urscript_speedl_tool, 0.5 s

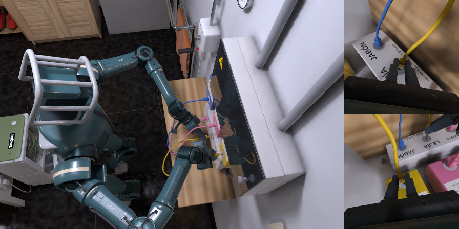R 184 1061 347, 58 78 24, -16 -17 97, 17. L 163 1198 491, 66 62 -42, -10 63 77, 16. Base. Camera 1289, 1 89 45, 100 -1 0

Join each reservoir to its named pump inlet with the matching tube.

speedl(in_tool([-0.019, 0.000, 0.016, 0.00, 0.00, 0.00]), a=5) # right
rq_move(254) # right
speedl(in_tool([-0.021, 0.002, 0.014, 0.00, 0.00, 0.00]), a=5) # left
rq_move(254) # left
set_base([0.000, 0.000, 0.000])
